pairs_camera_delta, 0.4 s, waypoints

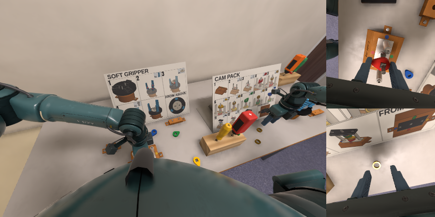R 544 69 608, 1 67 74, 96 -21 18, 45. L -79 175 472, 1 67 75, -30 -71 64, 40. Base. Head -8 48. Camera 569, 0 -67 -74

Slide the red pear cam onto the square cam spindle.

R: position x=+0 y=+0 z=+0 | L: position x=+0 y=+20 z=+22 rotation rx=+0.5 ry=+0.0 rz=+0.0 grip=-8 | base forward=-1 left=+0 turn_left=+0.0 | head pan=+0.1 tilt=-0.2
